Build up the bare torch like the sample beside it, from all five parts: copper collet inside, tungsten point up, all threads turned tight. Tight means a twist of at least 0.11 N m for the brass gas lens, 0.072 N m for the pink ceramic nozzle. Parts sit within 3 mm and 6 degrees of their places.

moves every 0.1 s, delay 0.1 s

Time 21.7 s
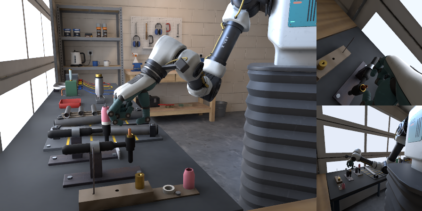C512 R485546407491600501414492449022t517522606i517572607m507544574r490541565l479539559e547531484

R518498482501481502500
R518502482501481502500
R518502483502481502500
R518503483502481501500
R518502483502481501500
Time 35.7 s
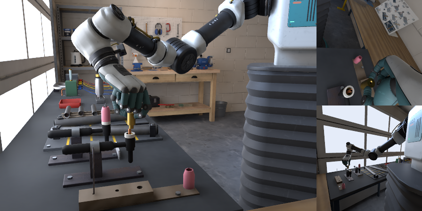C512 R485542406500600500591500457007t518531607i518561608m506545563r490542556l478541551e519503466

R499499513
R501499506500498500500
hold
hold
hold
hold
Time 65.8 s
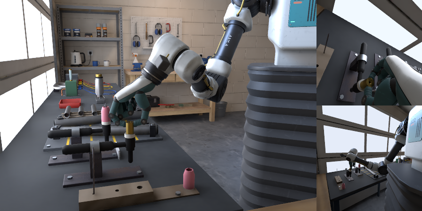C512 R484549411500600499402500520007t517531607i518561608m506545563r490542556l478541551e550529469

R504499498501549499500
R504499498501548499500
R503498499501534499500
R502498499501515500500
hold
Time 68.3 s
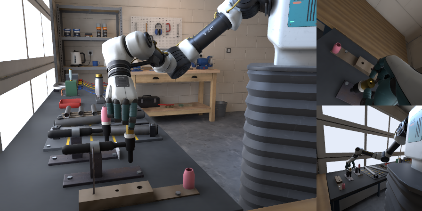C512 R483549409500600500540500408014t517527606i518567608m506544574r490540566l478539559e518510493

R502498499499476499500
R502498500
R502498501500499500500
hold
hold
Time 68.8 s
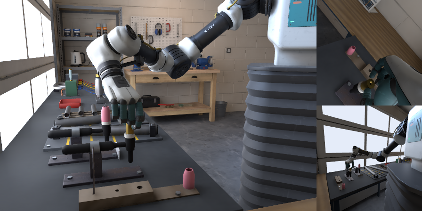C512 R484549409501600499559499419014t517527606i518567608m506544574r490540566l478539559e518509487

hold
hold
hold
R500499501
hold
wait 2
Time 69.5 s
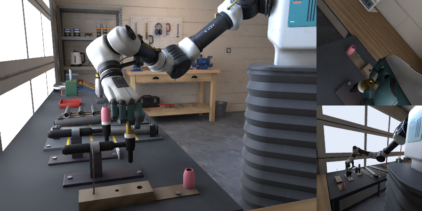C512 R483549409501600500559499419014t517527606i518567608m506544574r490540566l478539559e518509486

R501498500500501501500t500505500i500494499
hold
R502498501500502500500i500495500
R502498501500503500500t500497500i501495500
R502498500500503500500t501502498i501496498
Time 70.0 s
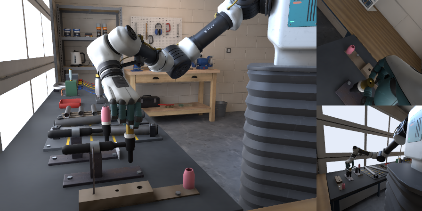C512 R483549409500600500557499418008t517530607i518562608m507544574r490540566l478539559e518509487

R501498500500505500500t501511495i502489493m500500497r500501498l501500498
R501499501500510500500t502519491i503483489r500500497
R501498501500517500500t501514494i502487493m500500497r500500497l501500497
R501498501500526500500t502517492i503483491m500500497r500500497
R501499501500534500500t502519490i504481489m500500497r500500497l501500498
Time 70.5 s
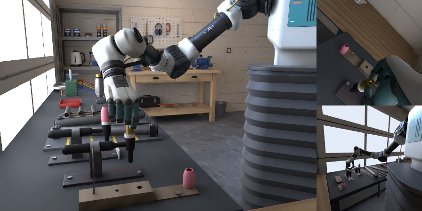C512 R483549409501600500540500408007t518531606i518561608m507544571r490540563l479539557e518509492

R501499501500537500500t502520489i504480487m500500497r500500497l500500498
R501499501500538500500t502522487i504479485m500500497r500500497l500500498
R501499501500534500500m500500497l500500498
R502499501500530500500i504478485m500500497r500501497l500501498
R502499500501528500500m500500497l500501498
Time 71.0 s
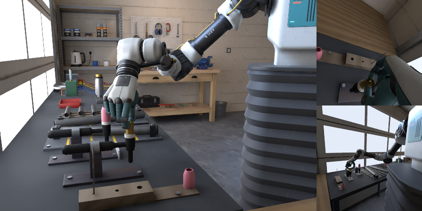C512 R483549409501600499479499402006t518531607i519561608m507544566r490540559l479539554e522513503

R502499500501527500500
R501499500501527500500m500501499r500501499l500501499
R501499500501527500500
R501499500501527500500
R501499500501527500500r499501499l500501499
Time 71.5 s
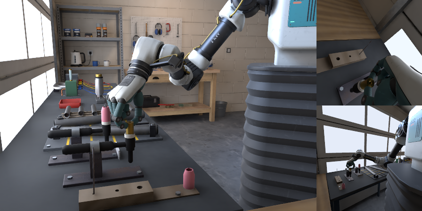C512 R483549410501600500436500423007t517531607i518561608m507545563r490541557l478541552e531522499

R501499501501527500500
R501500501501528500500
R501500501501528500500
R502500500501527500500
R501499501501527500500
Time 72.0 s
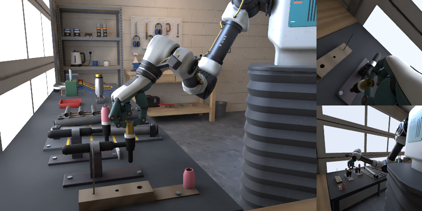C512 R483549410501600499408500461007t516531607i518561608m507545563r490542556l478542551e542529487

R501499501501526500500
R501500501501520500500
R501499501501514500500
R501499501500510500500
R501499501500509500500
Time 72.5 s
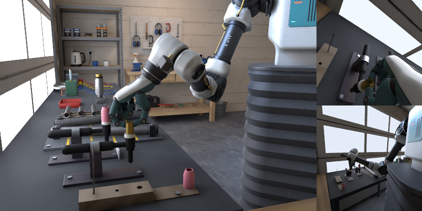C512 R484549410500600499400500497006t514532607i519561608m507545563r490542556l478542551e549530475

R501499501500509500500
R501498500500497500500
Rt508521486r500501500
hold
hold
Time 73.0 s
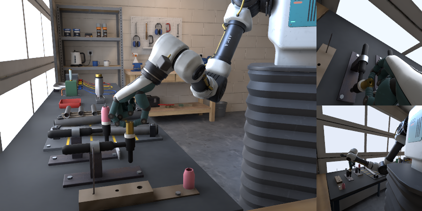C512 R484549410500600499400500497006t514532607i519561608m507545563r490543556l478542551e549530475

hold
Rt504513494i502487493
R501498500500501500500t500501500i500498500
Rt500498500i500502500
Rt500496500i500504500
Rt500492500i499509499m500499502r500499502l500499501
Rt502492500m500499506r500497503l500498504
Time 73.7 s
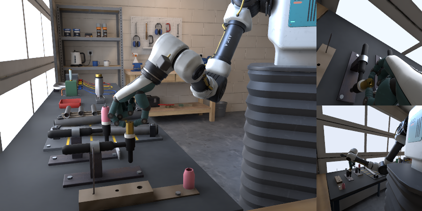C512 R484549410500600499400500497009t514530607i518563609m507545563r490543556l478542551e549530475

Rt503497499i499504499m500498507r500498506l501497504
Rm500500506l501499505
R501494500m500500505r500500503
R501484500t501501500i500499500r500500502l500500503
R499477495500496501500m500500502r500500502
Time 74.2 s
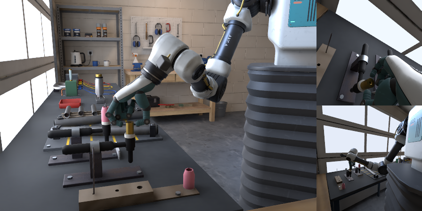C512 R484548410500600499400500498018t517524606i517570608m507543572r490540562l478540557e549530474

R495477486499490502500r500500502l500500502
R491484477498484503500m500500501r500500502
R488492471498481504500r500500502l501500501
R487498468499480504500
R487500467499480505500
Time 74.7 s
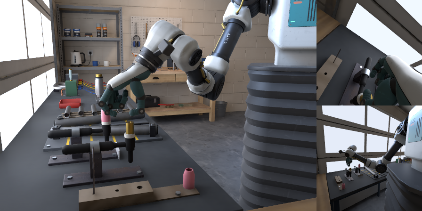C512 R480541402497600497402497478016t517525607i517569608m507543574r490540565l478539559e545527470

R488501468498480505500
R488501469498481505500
R487501469499481505500
R487501468499480505500
R489503471499484504500
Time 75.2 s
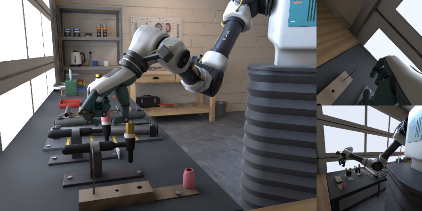C512 R472542383490599494418488443016t517525607i517569608m507543574r490540566l479539559e541521461

R491506477499491502500
R495506484
hold
R501499499500500501500
hold
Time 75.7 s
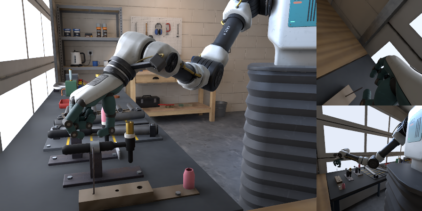C512 R468544374489599492426486434016t517525607i517569608m507543574r490540566l479539559e540517455

hold
R502509501499499500500t500505500i500495500
R502519501
R502523501i500495500
R501517500t500502500i500497500
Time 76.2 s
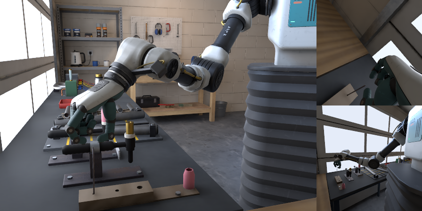C512 R468550374489599491427486434010t517529607i518565608m507543574r490540566l479539559e541518456

R502509500
Rt500502500i500499500
Rt501501499i501496499m500500499
R501498501t500501500i500499500m500501500
Rt501504498i501496498m500500499r500500499l500500499
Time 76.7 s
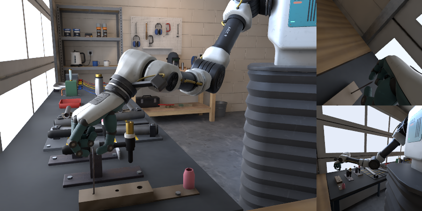C512 R468554374489599491427485434006t517531606i518562608m507543574r490540566l479539559e542519456

Rt500501500i500502500m500500501r500500501l500499500
Rr500500501l500500501
Rr500500501l500500501
R502497501
Rt500499500
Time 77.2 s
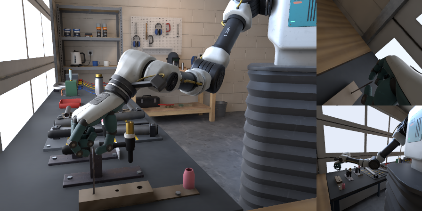C512 R468554374489599491427486434005t518533606i518562607m507543574r490540566l478539560e542519457

hold
hold
Rt500505500i500496500
R501499500
R501499500500500501500i500496500
Ri501496500
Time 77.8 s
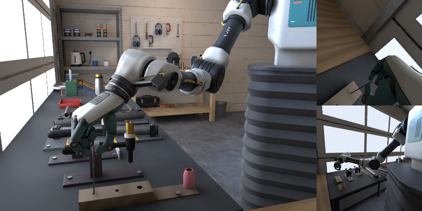C512 R468554374489599491427486434001t518535606i518560607m507543574r490540566l478539560e542519457

Ri501496500
Rt500496500i501496500
Ri500496500
Rt500499500i499500500
Rt500503499i500499499m500500499r500500498l501500499
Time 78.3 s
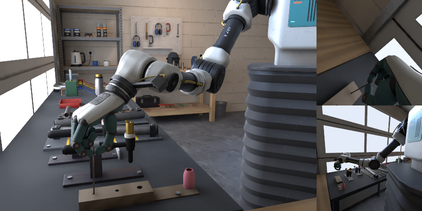C512 R468554374488599491427485434000t518534606i519553608m507543574r490540566l478539560e542519457

Rt500504500i500498500m499500500r500500499l501500500
Rt500505500
Rt500501501i500500501r500500501
Rt500501499i500499499m500500499r500500499l500500499
Rt501503498i501496497m500500497r500500497l500500497
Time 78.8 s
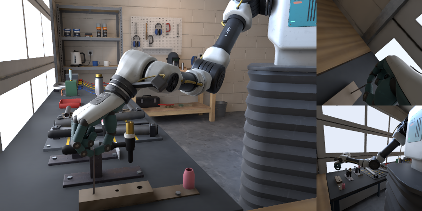C512 R468554374488599491427485434000t518538606i519553608m506543574r490540566l479539560e542519457

hold
Rt501504498i501496498m500500497r500500497l501500497
Rt500504498m500500497r500500497l501501497
Rt500502499i500498499m500500499r500500499l500500499
Rt500499500i499500500m500500502r500500502l500500502
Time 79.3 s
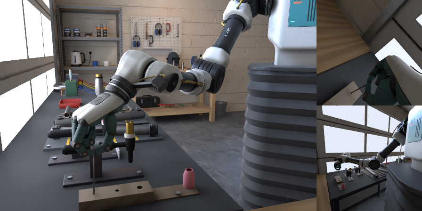C512 R468554374488599491427485434000t518538606i520552607m506543570r490540562l479539556e542519457

Rt500498500i500502500m500500502r500500502l500500502
Rt500496500i500504500l500500501
Rt500493501i499509500m500500501r500500501l500500501
Rt500495500m500500502r500500502l500500502
Rt500498500
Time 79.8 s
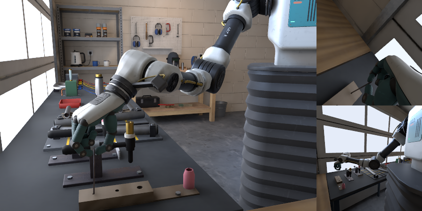C512 R468554374488599491427485434004t518532606i519559607m506543572r490540564l478539558e542519457

Rm500500502r500500502
hold
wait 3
Rt500505500i500496500
R502497501500500499500
Ri501495500
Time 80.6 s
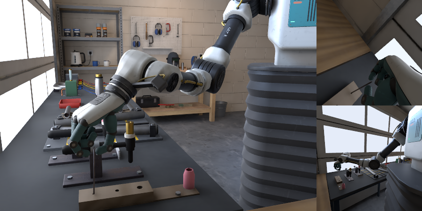C512 R468554374488599491427485434003t518534606i518560608m506543574r490540566l478539559e542519457

R501497500i501495500
Ri501495500
Rt500496500i500495500
Rt500498500i500499500
Rt500502499i500498498m500500499r500500499l501500499
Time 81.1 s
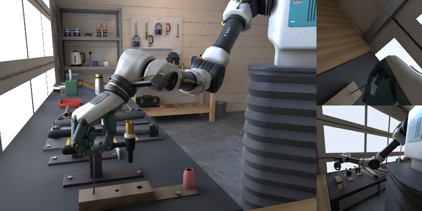C512 R468554374489599491427486434000t518534606i519553608m506543574r490540566l478539559e542519456

Rt500504501i500498500m500501500r500501500l500500501
Rt500504500l500500501
Rt500499500i500501500r500500501
Rt500501498i500498498m500500499r500500499l501500499
Rt501503498i501497497m500500497r500500497l501500497
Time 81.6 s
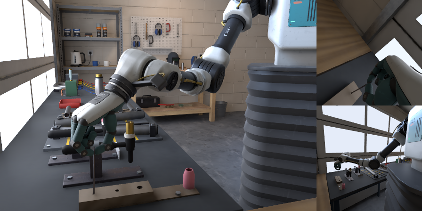C512 R468554374489599491427486434000t517537606i519553607m506544574r490540566l479539560e542519456

Ri501496498
Rm500500497r500500497l500500497
Rt500503499m500500497r500500497
Ri500498499m500500497l500500498
Rt500501500i500499500m500500499r500500499l500500499
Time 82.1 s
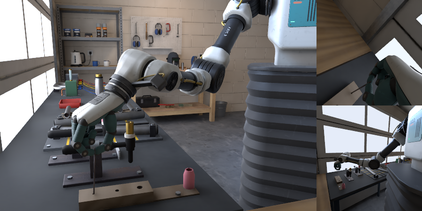C512 R468554374489599491427486434000t518538605i520551607m506544569r490540561l479539556e542519456

Rt501500500i500500499m500500502r500500502l500500501
Rt500498500i500502500r500500502
Rt500495500i500504500
Rt500493500i499509500m500500501r500500501l500500501
Rt500495501m500500502r500500502l500500502
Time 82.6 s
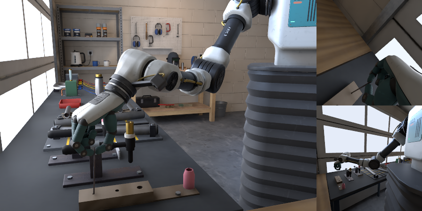C512 R468554374489599491427486434002t518533606i519556607m506544571r490540563l479539556e542519456

Rt500499501i499505501m500500503
Ri499502501r500500502l500500502
hold
Rm500500501
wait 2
R503498500501500502500t500505500i501495500r500500501
R504498500501500503500
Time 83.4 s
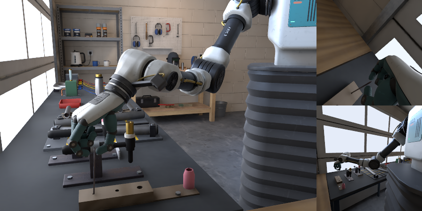C512 R468554374489599491427486434006t518532607i518562608m507544574r491540565l478539559e542519456

Ri501495500
Ri500495500
R501498500i500495500
Rt499496500i500495500
Rt500500499i501498499r500500499
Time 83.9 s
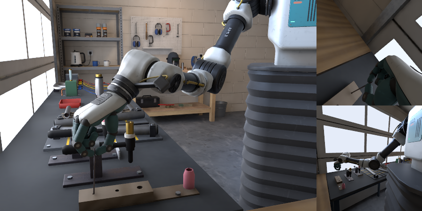C512 R469554374486599492427485433000t518537607i519554608m507544574r491540566l478539559e543519456

Rt500503498i501497498m500500497r500500497l501500498
Rt501506497i501496497
Rt500504498i500497498m500500497r500500497l501501497
Rt500502499i500498499m500500497r500500497
Rt500502500m500500497l500500498
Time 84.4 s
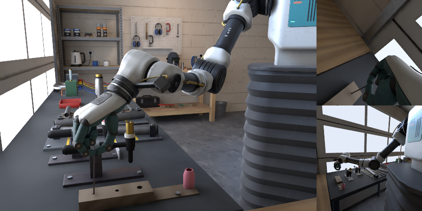C512 R469554374486599492427485433000t517537605i519552607m507544570r491540562l479540556e543519456

Rt500501500i500499500m500500497r499501498l500500498
hold
Ri500498499
Rt500502500
hold
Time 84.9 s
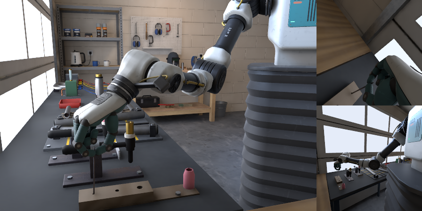C512 R469554374486599492427485433000t517537606i519552608m507544567r490541560l479540554e543519456

R501493501l500500501
R501485501t501502499
R501473501i501497499
R502461501
R502452500500499500500
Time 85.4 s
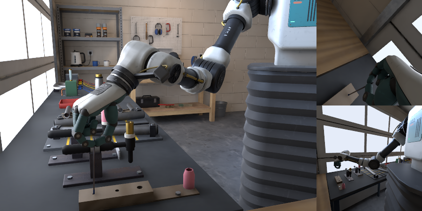C512 R469547374486599492427484434000t518537606i519551608m507544567r490541560l478540555e542519456

R501445500501498499500t500503498l501500499
R502442502501497499500i500497498
R503441506500496499500r500501499
R508453517500495498500t500504499m500500499
R514469533500496498500
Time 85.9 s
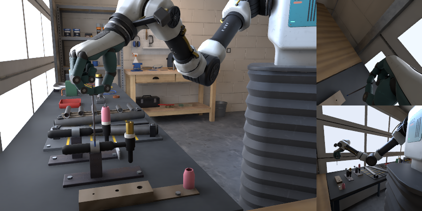C512 R469520375488599492430486430000t517537606i519551608m507544567r490541560l479540554e536512453

R519485547500496498500r500500499l500500499
R522496552500496498500t501504498i501496497m500500499
R522501551501496498500t501505498m500501498r500501498l500501499
R520503547501496498500i501495497r500501498l500501498
R518502539m500501498r500501498
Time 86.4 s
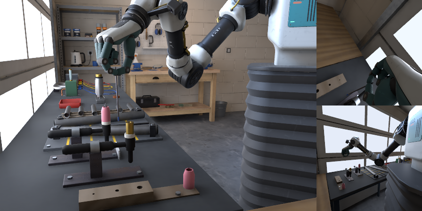C512 R478515399491599491435487425000t517538606i519551608m507544565r490542558l478541553e527516477

R514501530500498499500m500500498r500501498
R510501518500498499500
hold
Rt500502499i500497498m500500501r500499501
R501499498500500499500m500500503r500499502l501499502
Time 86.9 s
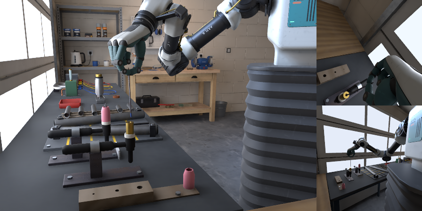C512 R483516410492599491437488423000t517538607i519551608m507545563r490543556l478541551e517508503

Rt501502499r500499503
Rm500499503l501499502
hold
hold
R502499499
